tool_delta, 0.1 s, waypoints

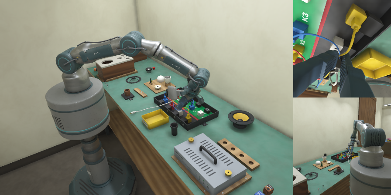R 122 708 1051, -39 86 33, -75 -9 -66, 9. Base. Camera 784, -5 51 86, 100 10 0

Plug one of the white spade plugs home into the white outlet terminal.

R508485488500500500491 B500501500
